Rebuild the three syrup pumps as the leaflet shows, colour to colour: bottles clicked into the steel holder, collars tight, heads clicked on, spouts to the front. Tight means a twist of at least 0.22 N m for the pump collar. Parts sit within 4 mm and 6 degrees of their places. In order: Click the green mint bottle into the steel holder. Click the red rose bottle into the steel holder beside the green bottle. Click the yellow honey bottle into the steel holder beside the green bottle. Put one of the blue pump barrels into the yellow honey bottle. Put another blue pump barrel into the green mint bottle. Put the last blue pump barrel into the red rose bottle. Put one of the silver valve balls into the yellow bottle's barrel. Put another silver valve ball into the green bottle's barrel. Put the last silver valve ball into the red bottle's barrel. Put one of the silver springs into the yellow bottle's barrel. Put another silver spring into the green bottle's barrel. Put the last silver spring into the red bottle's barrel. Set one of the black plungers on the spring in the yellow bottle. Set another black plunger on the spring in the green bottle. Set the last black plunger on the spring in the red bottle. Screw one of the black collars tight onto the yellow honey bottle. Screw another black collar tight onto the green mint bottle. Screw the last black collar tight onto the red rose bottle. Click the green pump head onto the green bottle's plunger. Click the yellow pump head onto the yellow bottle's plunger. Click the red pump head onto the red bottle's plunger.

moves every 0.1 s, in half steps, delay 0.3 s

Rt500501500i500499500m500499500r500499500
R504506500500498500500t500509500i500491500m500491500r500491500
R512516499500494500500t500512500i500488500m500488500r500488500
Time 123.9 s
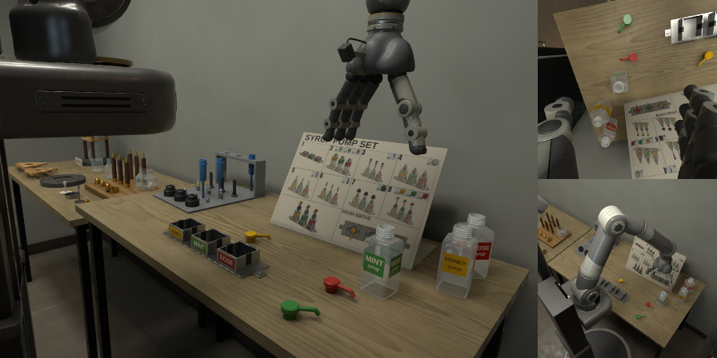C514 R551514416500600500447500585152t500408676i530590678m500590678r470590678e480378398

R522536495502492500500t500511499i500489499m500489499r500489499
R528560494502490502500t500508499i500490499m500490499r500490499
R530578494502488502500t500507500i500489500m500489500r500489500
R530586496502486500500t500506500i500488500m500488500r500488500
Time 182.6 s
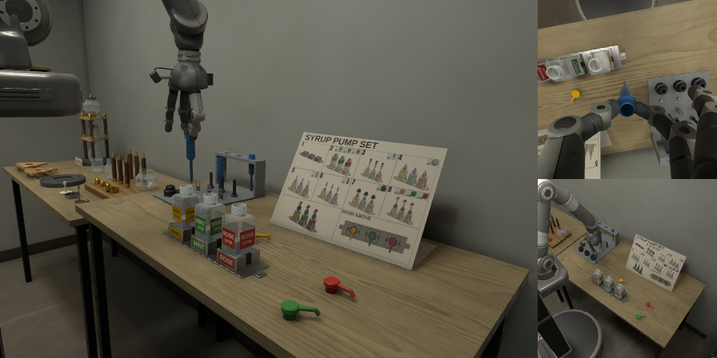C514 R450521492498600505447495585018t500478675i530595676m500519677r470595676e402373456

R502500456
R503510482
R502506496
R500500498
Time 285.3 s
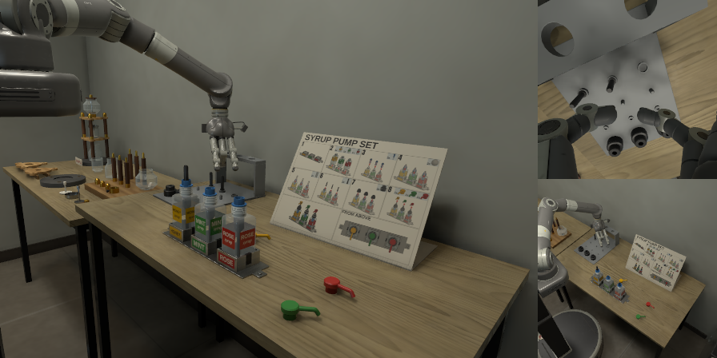C514 R461565577501600494529494404026t500474658i530624657m500523660r470625656e387453530

hold
hold
hold
R500510500
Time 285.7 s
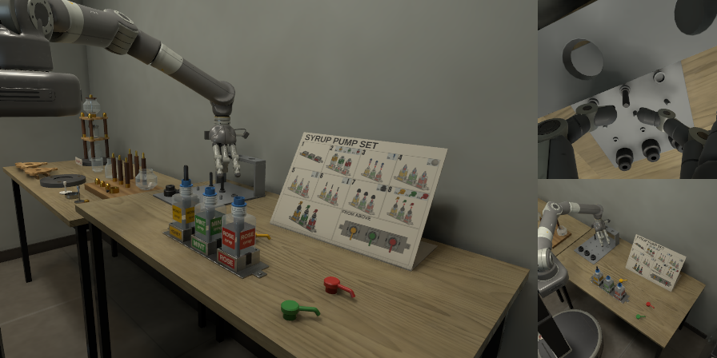C514 R462570580501600496530496405026t500474658i530624657m500523660r470625656e390457530

R500522500
R500528500500500498500
R500528500
R498526498
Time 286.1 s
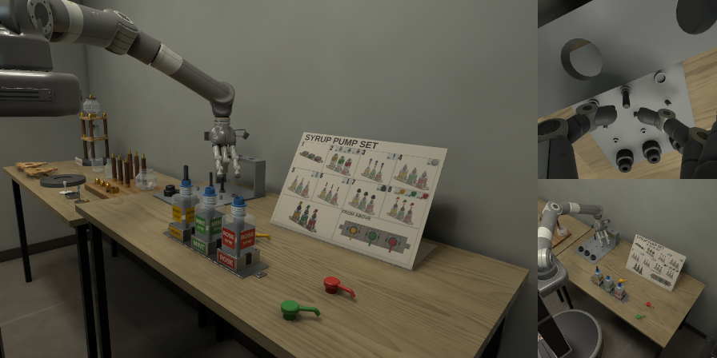C514 R462572580501600496530496405026t500474658i530624657m500523660r470625656e390459530

R500520498
R500510500
hold
hold
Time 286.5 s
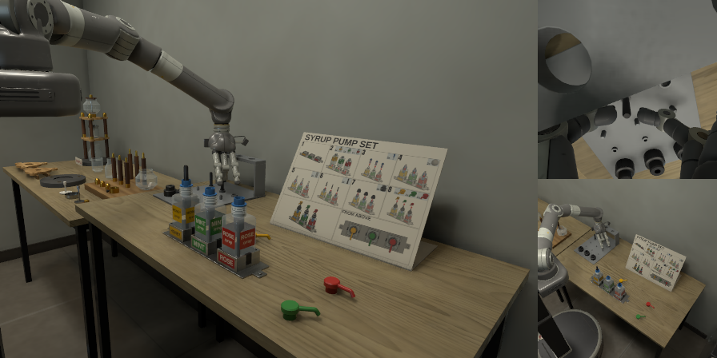C514 R462578580502600496530496405026t500474658i530624657m500523660r470625656e391462530

Rt500504500m500496500
Rt500505500m500495500
Rm500495500
Rt500504500m500495500
Rm500495500
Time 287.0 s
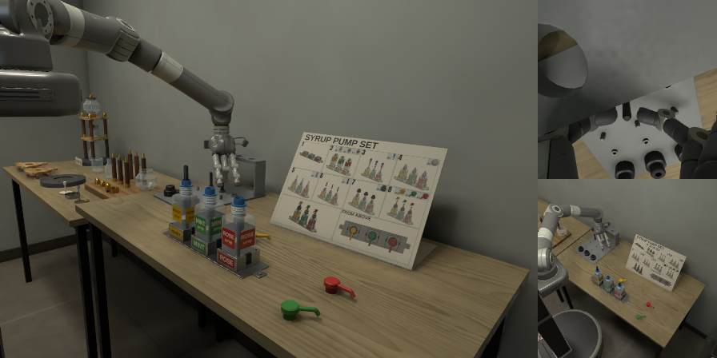C514 R462578580502600496530496405021t500476658i530624657m500521660r470625656e391462530

Rt500503500m500495500
Rt500504500m500495500
Rt500504500m500495500
Rt500500499m500499500
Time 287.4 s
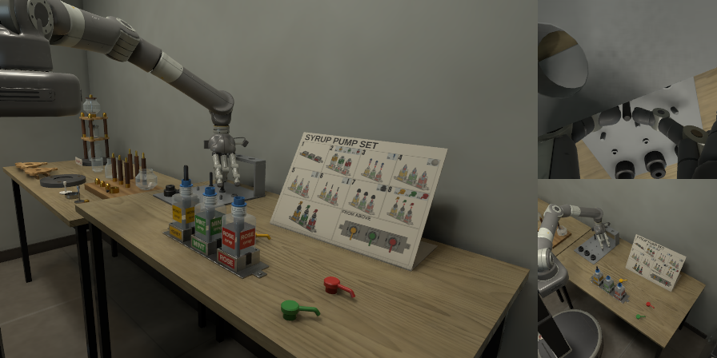C514 R462578580502600496530496405012t500480658i530624657m500515660r470625656e391462530

Rt500501498i500498502m500496497r500497503
Rt500503497i500493506m500492495r500493506
Rt500505497m500491495r500493506
Ri500492506r500492506
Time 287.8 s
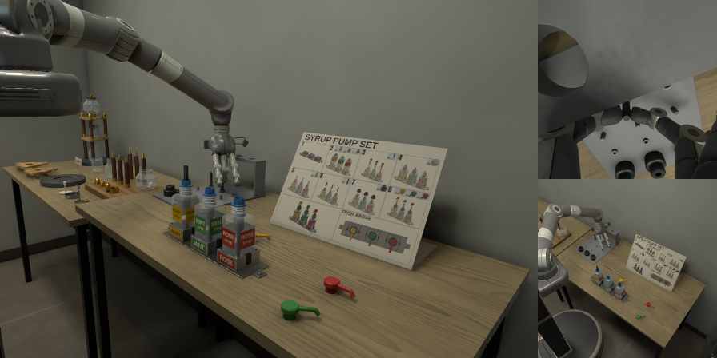C514 R462578580502600496530496405009t500481658i530624657m500513660r470625657e391462530

Rt500506498i500492506m500491496r500492506
Ri500492506r500492506
Ri500492505r500492505
Ri500492505r500492505
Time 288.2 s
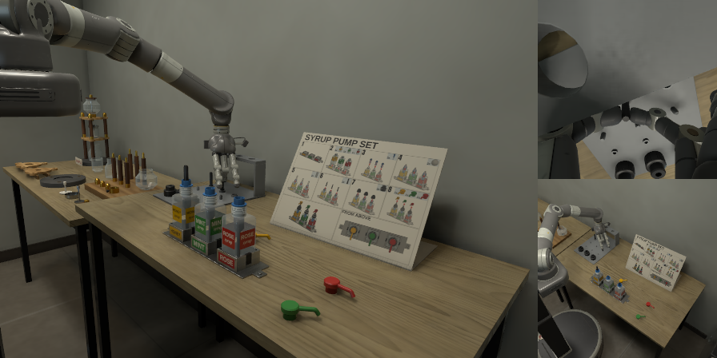C514 R462578580502600496530496405007t500482657i530615665m500512659r470615664e391462530

R500496500i500492505r500492505e492502500
R500482498i500492505r500492505
R500468492i500492504r500492504
R504462464500502502500
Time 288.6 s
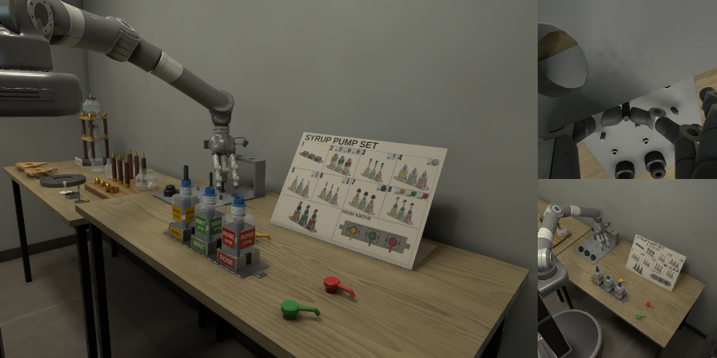C514 R462578580502600496530496405006t500482657i530606671m500512660r470606671e390462530

R506462432500502504500
R507464410500502506500i500496501r500496502
R508466402498504508500
R508468398498504508500e503448490
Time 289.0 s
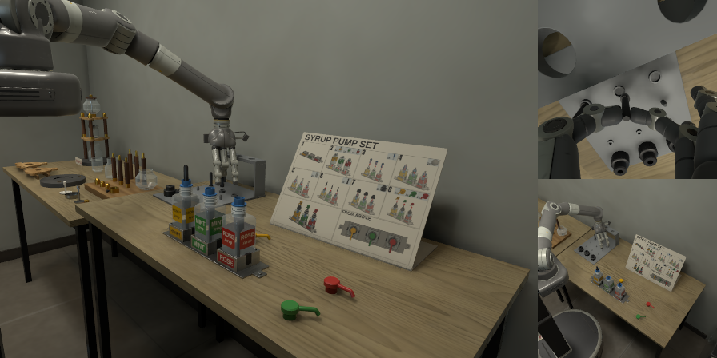C514 R462570573501600497529496404006t500482657i530597675m500512660r470598675e388453530

R508470398498504508500e507452488
R508470398496502506500
R510470398496502506500
R510470398498504508500
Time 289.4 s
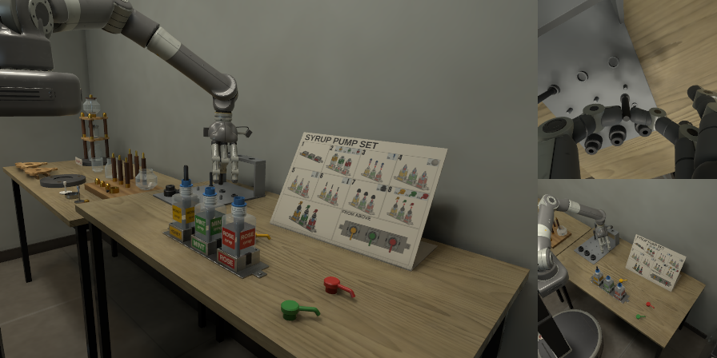C514 R464563551496600497526498404006t500482657i530594676m500512660r470595677e388440527

R510470398498504508500
R508468398496502508500
R508468398496502508500
R508470400496504506500e527470480
